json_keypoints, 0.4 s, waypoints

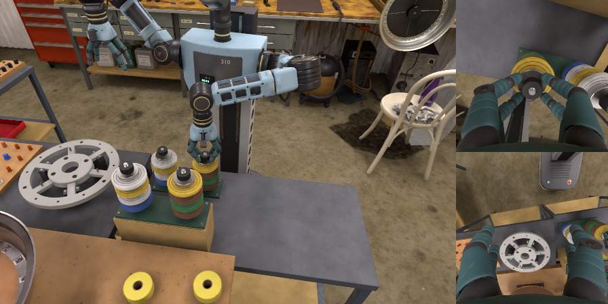R 329 -315 1168, 0 0 -100, 0 100 0, 112, tips 19 -66 131, 19 66 131, -19 66 131, -19 -66 131. L 453 65 951, 0 0 -100, 35 -94 0, 27, tips 19 21 131, 19 -22 131, -19 -22 131, -19 22 131. Base. Camera 1119 346 1610, -71 -21 -67, -29 96 1
{"right": {"points": [329.3, -315.5, 1287.6, 329.1, -381.2, 1167.5, 329.1, -249.5, 1167.7], "thumb": [18.6, -65.9, 131.2], "index": [18.6, 65.7, 131.2], "middle": [-18.6, 65.7, 131.2], "ring": [-18.6, -65.7, 131.2]}, "left": {"points": [453.2, 65.2, 1071.2, 461.1, 43.3, 951.1, 444.6, 87.5, 951.2], "thumb": [18.6, 21.5, 131.1], "index": [18.6, -22.0, 131.0], "middle": [-18.6, -21.8, 131.3], "ring": [-18.6, 21.9, 131.2]}, "base": [0.0, 0.0, 0.000]}

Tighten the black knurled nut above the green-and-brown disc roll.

{"right": {"points": [329.3, -315.6, 1287.6, 329.1, -381.3, 1167.5, 329.1, -249.6, 1167.6]}, "left": {"points": [453.3, 65.0, 1071.0, 476.2, 60.5, 951.0, 430.0, 69.3, 951.1], "thumb": [18.6, 21.4, 131.1], "index": [18.6, -22.4, 131.4], "middle": [-18.6, -21.7, 131.3], "ring": [-18.6, 22.6, 131.2]}, "base": [-0.1, -0.2, 0.000]}
